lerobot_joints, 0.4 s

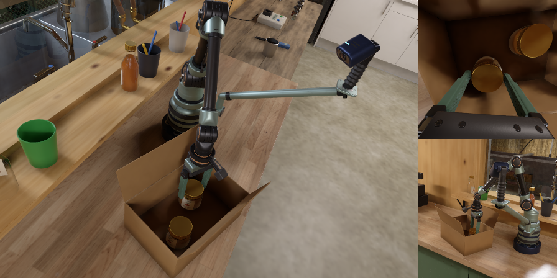R joints -30 14 127 38 150, 297 170 1000, 3 2 -100, 86 -51 1, 73. Camera 857 298 1762, -71 -16 -69, -39 90 20
{"j1.pos": -29.8, "j2.pos": 13.6, "j3.pos": 126.7, "j4.pos": 37.9, "j5.pos": 150.5, "grip.pos": 91}

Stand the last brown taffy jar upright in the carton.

{"j1.pos": -29.8, "j2.pos": 17.9, "j3.pos": 127.0, "j4.pos": 33.3, "j5.pos": 150.5, "grip.pos": 85}
